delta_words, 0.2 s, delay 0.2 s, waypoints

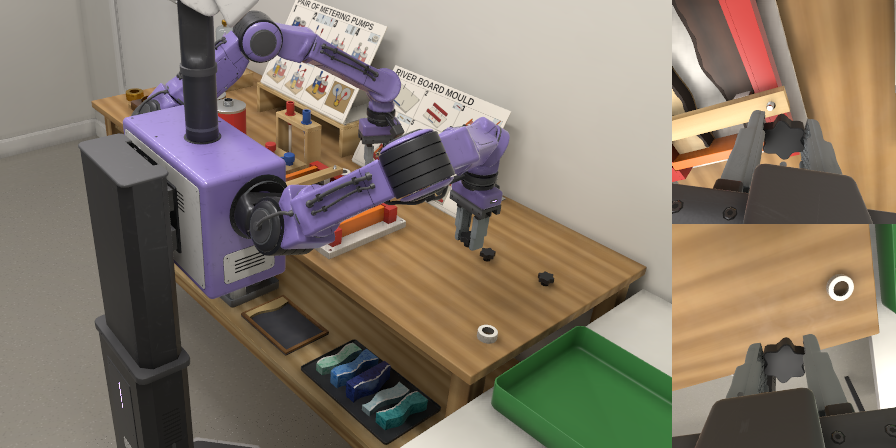R 295 772 1259, 0 100 0, 53 0 -85, 34. L 133 823 1671, 0 100 0, 98 0 22, 34. Base. Camera 958, 2 51 86, 100 -4 0

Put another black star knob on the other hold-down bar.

R up 1 away 1 tipaway 0 close 34 L left 1 tipaway 0 close 10 B510500561
